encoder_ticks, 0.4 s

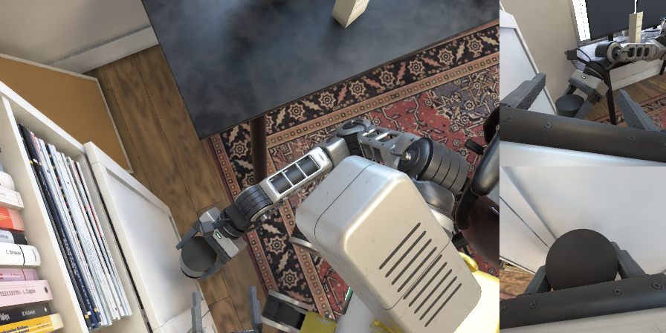R joints 19 20 -51 110 -145 48 -8, 400 74 772, 39 74 -54, 89 -47 0, 78. L joints -31 21 10 137 98 -56 88, 303 114 892, 47 -88 -7, -82 -40 -41, 110. Torso joints 340. Camera 281 57 1958, 7 -19 -98, -93 -37 1
2260,2276,1471,3302,399,2599,1957,78,1698,2288,2163,3603,3163,1409,3048,110,340

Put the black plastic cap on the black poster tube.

2259,2273,1464,3292,404,2588,1947,68,1698,2288,2163,3603,3163,1409,3048,110,340
